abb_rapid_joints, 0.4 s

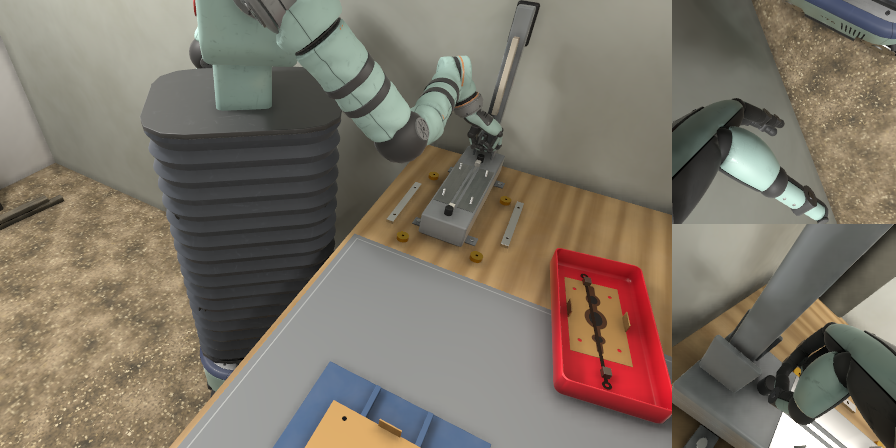R joints 40 12 -46 83 36 -114 130, 510 -72 839, 6 8 -99, 77 -63 0, 0, tips 14 35 89, 16 42 90, 6 39 50. L joints -29 10 0 51 0 -31 0, -102 383 500, -68 30 -67, -70 0 71, 81, tips 13 10 103, 18 -89 104, 3 -89 105. Torso joints 310. Base. Camera -2 -906 1366, 15 75 -64, 98 -17 3
T_ROB_R: MoveAbsJ [40.2,12.5,-46.1,82.9,35.6,-114.4,129.8], vmax, fine, tool0;
T_ROB_R: g_MoveTo 0.0;
T_ROB_R: Set_thumb [13.9,34.9,89.5];
T_ROB_R: Set_index [16.2,41.9,90.5];
T_ROB_R: Set_middle [5.8,38.7,50.3];
T_ROB_L: MoveAbsJ [-28.5,9.9,0.2,51.0,0.0,-30.5,-0.1], vmax, fine, tool0;
T_ROB_L: g_MoveTo 80.6;
T_ROB_L: Set_thumb [12.7,10.3,103.3];
T_ROB_L: Set_index [17.8,-89.0,104.3];
T_ROB_L: Set_middle [3.4,-89.5,105.3];
Set_torso [310.1];
Set_base [0.0,0.0,0.0];

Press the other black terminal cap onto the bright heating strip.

T_ROB_R: MoveAbsJ [40.0,12.4,-47.6,80.4,33.8,-110.7,129.6], vmax, fine, tool0;
T_ROB_R: g_MoveTo 0.4;
T_ROB_R: Set_thumb [14.4,33.1,88.8];
T_ROB_R: Set_index [17.2,43.9,90.3];
T_ROB_R: Set_middle [5.7,37.4,53.5];
Set_base [0.1,0.0,0.0];
